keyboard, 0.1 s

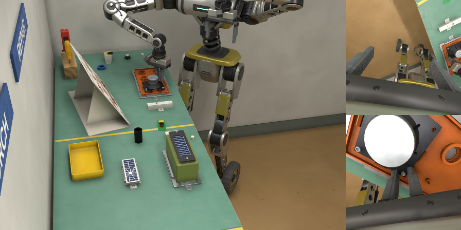R -61 1052 1972, 1 100 -2, -84 2 54, 18. L 208 705 1694, 0 100 0, -88 0 47, 110. Base. Camera 1090, 0 54 84, 100 -1 0

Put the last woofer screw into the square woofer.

R> d2 r10 s2 e3
